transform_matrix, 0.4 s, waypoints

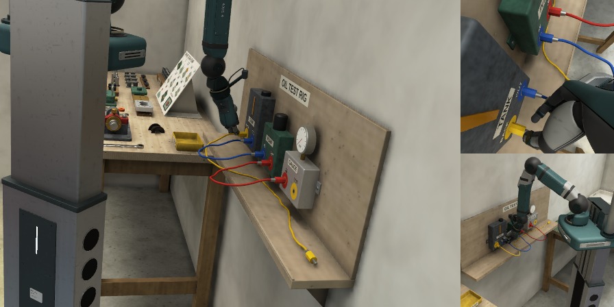R 449 -262 118, 81 0 -59, -54 -39 -75, 7, tips 14 31 124, 15 65 126, 7 42 69. Base. Camera -1061 -934 584, 86 39 -32, 45 -88 13
matrix: 0.230 -0.539 0.810 0.449 -0.920 -0.392 0.000 -0.262 0.318 -0.745 -0.587 0.118; gripper: 0.007; thumb: 0.014 0.031 0.124; index: 0.015 0.065 0.126; middle: 0.007 0.042 0.069
base: 0.000 0.000 0.000

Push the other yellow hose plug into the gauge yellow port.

matrix: 0.593 -0.422 0.686 0.405 -0.689 -0.707 0.160 -0.306 0.417 -0.568 -0.710 0.203; thumb: 0.015 0.031 0.124; index: 0.015 0.063 0.126; middle: 0.006 0.043 0.072
